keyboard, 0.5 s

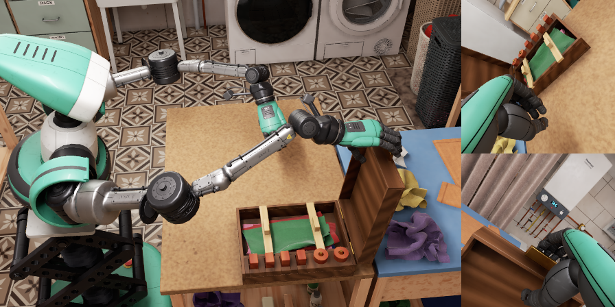R 315 816 830, 49 87 3, 87 -49 6, 60, tips 15 9 124, 21 84 126, 4 84 125, -12 85 121, -28 87 109. L 91 1030 1088, 25 97 -3, -11 6 99, 4, tips 15 -38 125, 21 -56 125, 4 -56 125, -12 -57 121, -27 -59 109. Base. Camera 1171, -3 70 72, 100 4 0

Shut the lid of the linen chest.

R> a6 r1 s1 j1
